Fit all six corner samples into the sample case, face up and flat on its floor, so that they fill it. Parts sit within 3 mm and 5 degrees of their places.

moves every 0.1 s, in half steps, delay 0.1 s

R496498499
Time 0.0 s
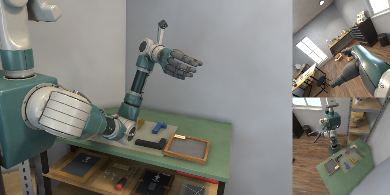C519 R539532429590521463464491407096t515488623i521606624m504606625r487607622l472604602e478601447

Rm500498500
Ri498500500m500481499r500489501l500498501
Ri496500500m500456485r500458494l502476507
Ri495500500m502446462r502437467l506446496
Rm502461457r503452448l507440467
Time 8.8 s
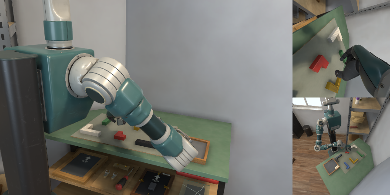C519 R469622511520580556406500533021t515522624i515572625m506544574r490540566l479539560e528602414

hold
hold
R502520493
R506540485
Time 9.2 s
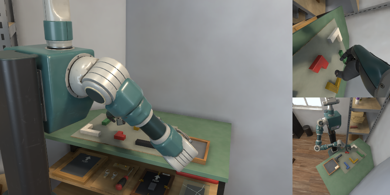C519 R469623511520580556406500533021t515522624i515572625m506544574r490540566l479539560e528603413

R505552484499502498500
R502550487
R500540494
R499528498t500504500i500497500
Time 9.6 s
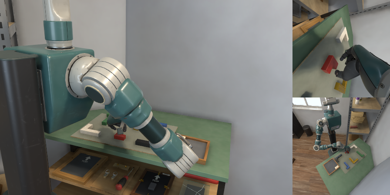C519 R470633508521580556406501534021t515522624i515572625m506544574r490540566l479539560e528604408

R497516499t500506500i500495500
R497512499t500506500i500495500
Rt500505500i500494500
Rt500505500i500494500
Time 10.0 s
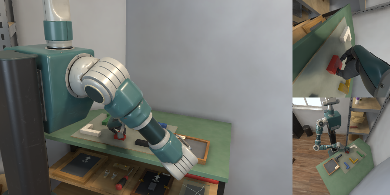C519 R471635508521580556406501534012t515528625i515567626m506544574r490540566l479539560e527605407

Ri500499500
Rt501505498i501494498m500500499r500500499l500500499
Rt501512496i502487496m500500497r500500497l500500497
Rt502517494i503482494l501500497
Rm500500497r500500497
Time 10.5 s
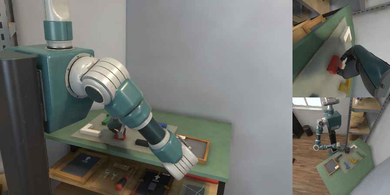C519 R471635508521580556406501534010t515530624i516565625m506544572r490540564l479539558e527605407

Rm500500497r500500497l501501498
Rm500500497l500500498
R497492499m500500497r500500497l500500498
R497482499m500500497l500500498
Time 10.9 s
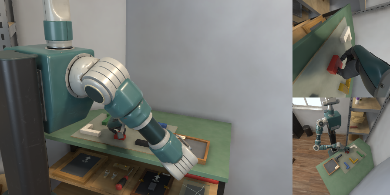C519 R471635508521580556406501534009t515530624i516565625m506544569r490540561l479540555e527605407

R497466499m500500497r500500497l500501498
R498456501500502500500
R506452498500512500500m500500497r499501498l500501498
R518456496500528500500e486512496
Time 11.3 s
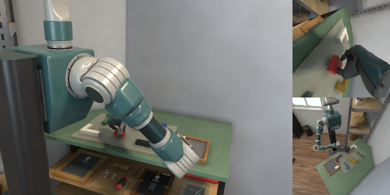C519 R471627508522580555407501537009t515530624i516565625m506544565r490541558l479541552e528604409

R530472490499548498500e467530484
R540486488499564498500m500501499r500501499l500501499
R549496488499572498500
R553498488499576498500
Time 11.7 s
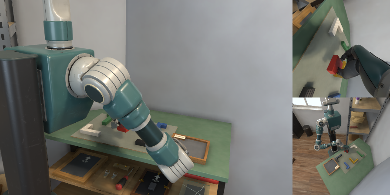C519 R480623506542580542429501570009t515530624i516565625m506545563r490542556l478542551e520610405

R555502488499578498500r500502499
R555500488499578498500
R556500489499578498500
R556500489499578498500
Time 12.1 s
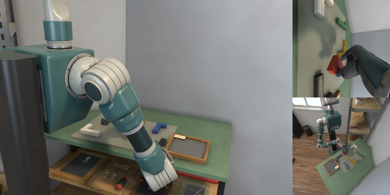C519 R491623503556581518468501595010t515530624i516565625m506545563r490543556l478542551e508617407

R557500489497580499500
R559500488497578499500
R562500489499578496500
R562500489499578496500
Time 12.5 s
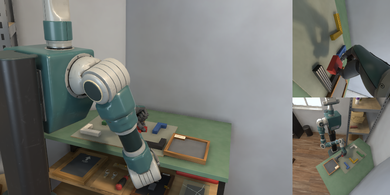C519 R504623499556581486522502597010t515530624i516565625m506545563r490543556l478542551e498619415

R562498489499578498500
R564498489499578498500
R566498488499578498500e476484561
R566498488500578500500e452486563
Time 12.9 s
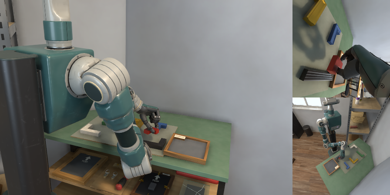C519 R518623495538581456575502566010t515530624i516565625m506545563r490543556l478542551e492617426

R565498486500576500500e433482569
R563500485499576498500e435472577
R564500484499576498500e454460581
R566502482499576498500t503516495i501483494e472448586
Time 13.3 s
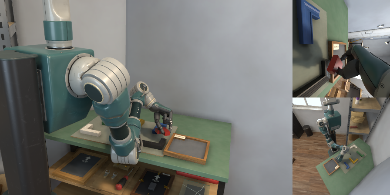C519 R529623493512582444597502524010t515530624i516565625m506545563r490543556l478542551e480612441

R566506482499574498500e492442581
R558512484499568498500e510440573
R542516488500550500500e516452554
R526514491500532500500e515468533
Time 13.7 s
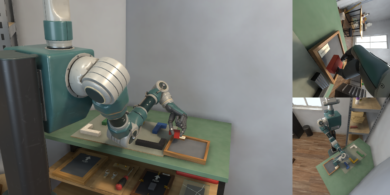C519 R541625489483582445597503474010t517530624i515565625m506545563r490543556l478542551e481601455

R511508494499516498500
hold
Rt500516495i503483495
hold
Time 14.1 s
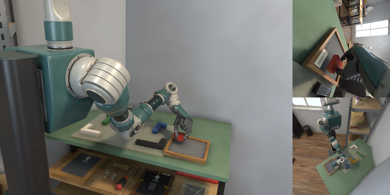C519 R543626489478582447593502464010t517530624i515565625m506545563r490543556l478542551e482600457

hold
hold
hold
hold
hold
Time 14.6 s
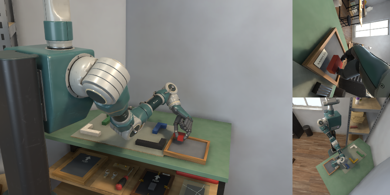C519 R543626489478582447593502464010t516530624i516565625m506545563r490543556l478542551e482600457

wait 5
R499502504503496501500
R501508508503492501500e509500497
R498512507e513504494
R497514503e513506494
R497512499e511504494
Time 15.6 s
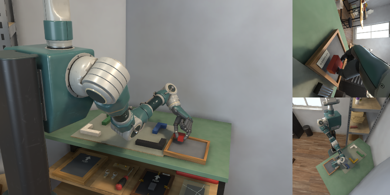C519 R544628490479582447595503468010t516530624i516565625m506545563r490543556l478542551e483600456

R497510499e509502495
R497510499e509502495
R496512499e508502497
R497510499e508502497
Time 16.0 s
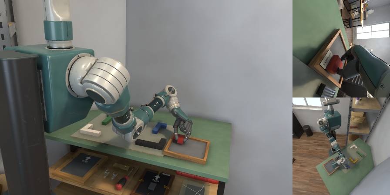C519 R544631490479582447595503468010t516530624i516565625m506545563r490543556l478542551e485601454

R497510499e506500498
R498506501t500516495e506500500
R496502501
hold
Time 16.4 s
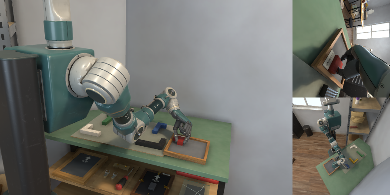C519 R544633490479582447595503468010t515530624i516565625m506545563r490543556l478542551e485602454

hold
hold
Rt500508498i501491498
Rt499500500i500499500
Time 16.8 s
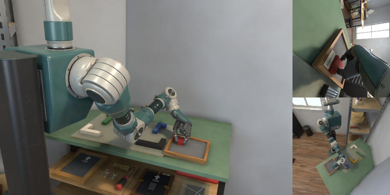C519 R543633490479582447595503468010t515530624i515565625m506545563r490543556l478542551e485602454

Rt500499500i500501500
Rt500499500i500501500
Rt500498500i500502500
Rt500497500i500502500
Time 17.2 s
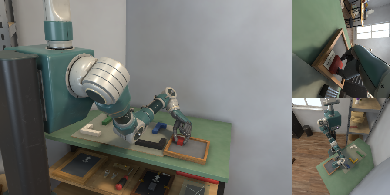C519 R543633490479582447595503468013t515528624i515568626m506545563r490543556l478542551e485602454

Rt500495500i500504500m500499504r500498504l501498502
Ri500503500m500498507l500499503
Rm500498507r500498507l500498506
Rm500500506r500500504l500499504
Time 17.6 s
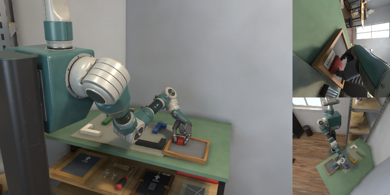C519 R543633490479582447595503468019t514523624i515571626m506543568r490541559l478541553e485602454

Rm500501504r500500504
Rm500500502l501500502
Rm500500502r500500502
Rr500500502l500500502
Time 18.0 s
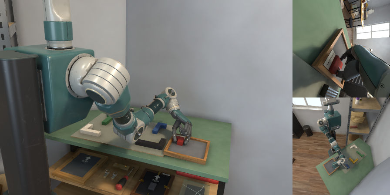C519 R543633490479582447595503468019t514523624i515571626m506543574r490541565l478539559e485602454

Rm500501501r500499501
R497494499t501498500i500501499r500499501l500500501
R497486499
R497474499e491490511
R497462499e483484518
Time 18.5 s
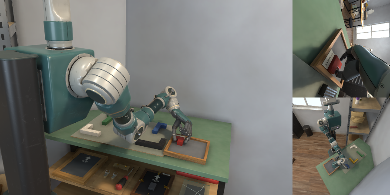C519 R544630490479582447595503468022t515521624i515572625m506544574r490540566l478539559e485601454

R491456505504494499500
R481460517509486497500e485502501
R465472533520474495500e483520482
R447486550530460494500e481536464
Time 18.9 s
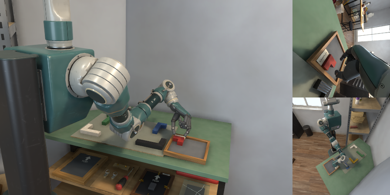C519 R540623494485586451597503477022t515521624i515572625m506544574r490540566l478539559e480602454

R434492561538450493500e485544450
R428496567546446497500e495544442
R428498569547444503500e512540441
R430500568547442507500e527534444
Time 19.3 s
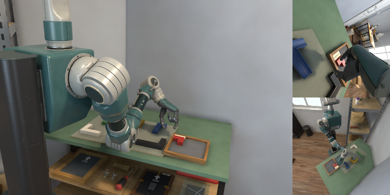C519 R527623508502597476599502515022t515521624i515572625m506544574r490540566l478539559e479611444

R433500569544442512500e539526448
R433500569544442517500e552518453
R433500571543442521500e564510457
R435500571541444526500e572502463
